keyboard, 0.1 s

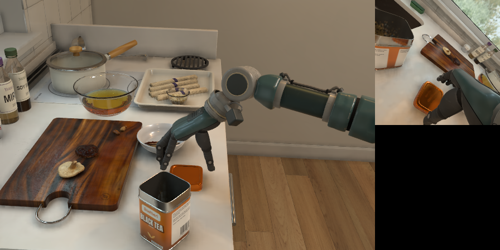R 14 503 737, 0 100 0, -100 0 5, 92, tips 15 -6 125, 21 100 126, 4 103 125, -12 103 122, -28 100 105. Camera 1399, 1 48 88, 100 -3 0

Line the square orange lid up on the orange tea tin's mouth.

> a1 f6 z2
